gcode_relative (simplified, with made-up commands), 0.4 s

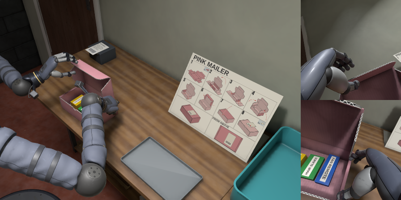R 533 -132 862, -2 40 -92, 100 -1 -3, 86, tips 18 -5 124, 25 95 125, 6 96 125, -10 40 64, -21 39 58. L 518 22 1028, 89 -28 -35, -38 -2 -93, 36, tips 15 -22 125, 21 -72 126, 4 -72 126, -12 -72 121, -27 -75 109. Base. Camera 41 -922 1750, 52 53 -67, 71 -71 0

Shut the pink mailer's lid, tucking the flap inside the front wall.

T1 G91 G1 X0.0 Y0.0 Z0.0 A0.0 B0.0 C0.0 S81.8
T2 G91 G1 X11.6 Y0.1 Z16.5 A-1.3 B13.2 C-0.2 S35.5
